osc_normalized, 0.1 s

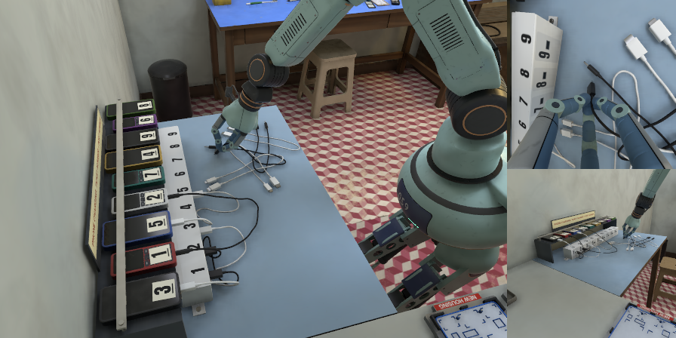R 493 -233 38, 44 -13 -89, -85 25 -46, 0, tips 0 -10 147, 0 5 147, -5 -3 147. Base. Camera 615 573 672, -18 -73 -66, -97 25 0

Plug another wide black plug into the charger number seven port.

[0.000, 0.000, 0.000, 0.000, 0.000, 0.000, 0.88, 0.000, 0.000, 0.000, 0.000, 0.000, 0.000, 0.000, 0.000, 0.000, 0.000, 0.000, 0.000]
